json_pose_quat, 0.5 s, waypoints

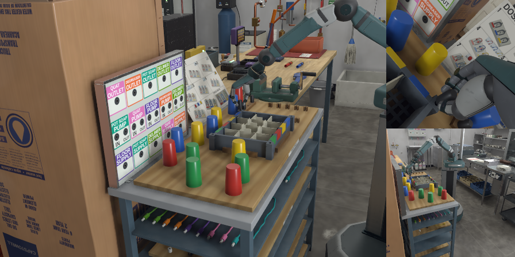R 416 -578 118, 0 0 -100, 50 -87 0, 13, tips 15 34 124, 24 61 125, 6 61 125. Base. Camera 1746 520 689, -63 -68 -37, -72 70 -5
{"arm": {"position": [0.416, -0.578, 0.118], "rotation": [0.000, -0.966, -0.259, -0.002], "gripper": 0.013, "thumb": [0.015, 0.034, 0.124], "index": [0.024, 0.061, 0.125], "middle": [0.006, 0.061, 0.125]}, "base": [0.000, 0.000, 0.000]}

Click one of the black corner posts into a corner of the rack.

{"arm": {"position": [0.416, -0.577, 0.109], "rotation": [0.000, -0.966, -0.259, -0.001], "gripper": 0.000, "thumb": [0.016, 0.044, 0.121], "index": [0.023, 0.056, 0.124], "middle": [0.007, 0.057, 0.123]}}
